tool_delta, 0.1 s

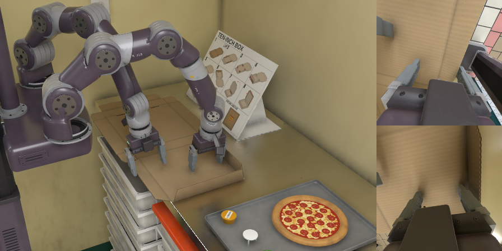R 53 880 1307, -9 98 18, 89 0 46, 91. L -132 873 1283, 13 99 2, -88 13 -46, 94. Base. Camera 1788, 0 49 87, 100 0 0

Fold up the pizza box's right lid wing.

R499497510501501499503 L503485487499500500500 B500500500
